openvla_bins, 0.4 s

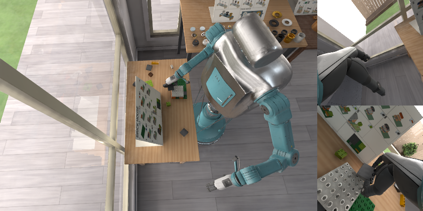R 95 -153 1412, 2 38 93, -98 20 -6, 27, tips 16 18 107, 16 76 107, 7 44 63. L 318 417 957, 2 37 93, 89 -43 15, 96, tips 15 12 123, 21 -106 124, 4 -106 125. Base. Camera 1332, -2 -37 -93

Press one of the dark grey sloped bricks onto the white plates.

151 155 124 130 139 154 30 128 128 128 128 128 128 128 128 128 128 128 128 128 128 128 255 128 128 128 128 128 128 128 128 128 128 128 128
